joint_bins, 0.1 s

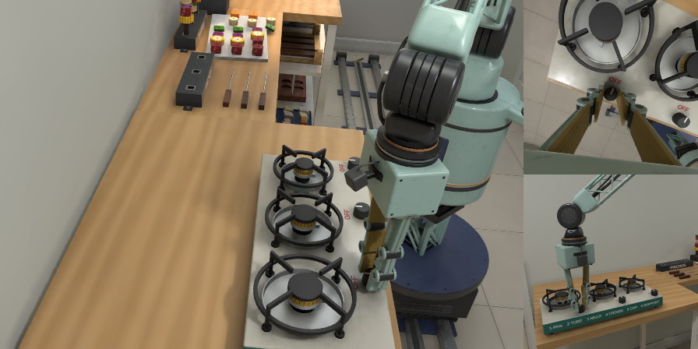R joints -24 43 84 0 53 52, 829 362 94, 0 0 -100, -46 -89 0, 29. Torso joints 28. Base. Camera 1414 718 743, -54 -61 -59, -78 62 7

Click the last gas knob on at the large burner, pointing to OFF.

128 129 128 128 127 128 31 128 128 128 128
